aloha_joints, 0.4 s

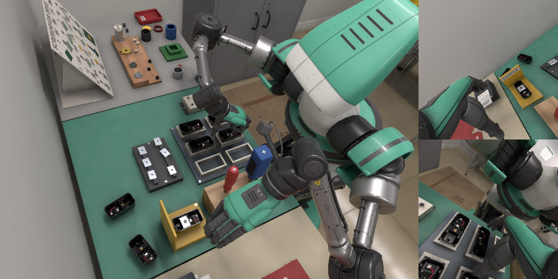R joints 124 47 -92 116 137 -101 -102, 378 -121 853, 1 2 -100, -100 9 0, 93, tips 15 -7 124, 24 101 125, 6 100 125, -10 40 66, -21 39 59. L joints 99 40 -34 110 58 -117 44, 570 189 1003, 0 1 -100, -100 -1 0, 96, tips 15 12 123, 21 -106 124, 4 -106 125, -13 -107 122, -28 -104 102. Torso joints 89. Base. Camera 775 337 1584, -35 -49 -80, -89 45 11
[1.722, 0.690, -0.601, 1.920, 1.015, -2.037, 0.770, 1.00, 0.015, 0.012, 0.123, 0.021, -0.106, 0.124, 0.004, -0.106, 0.125, -0.013, -0.107, 0.122, -0.028, -0.104, 0.102, 2.158, 0.822, -1.601, 2.026, 2.388, -1.759, -1.775, 0.96, 0.015, -0.007, 0.124, 0.024, 0.101, 0.125, 0.006, 0.100, 0.125, -0.010, 0.040, 0.066, -0.021, 0.039, 0.059, 0.089, 0.000, 0.000, 0.000]

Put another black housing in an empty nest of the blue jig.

[1.724, 0.689, -0.601, 1.919, 1.016, -2.038, 0.770, 1.00, 0.015, 0.012, 0.123, 0.021, -0.106, 0.124, 0.004, -0.106, 0.125, -0.013, -0.107, 0.122, -0.028, -0.104, 0.102, 2.180, 0.809, -1.651, 1.804, 2.390, -1.565, -1.512, 0.97, 0.015, -0.008, 0.124, 0.023, 0.101, 0.125, 0.006, 0.100, 0.125, -0.010, 0.040, 0.065, -0.021, 0.040, 0.059, 0.089, 0.000, 0.000, 0.000]
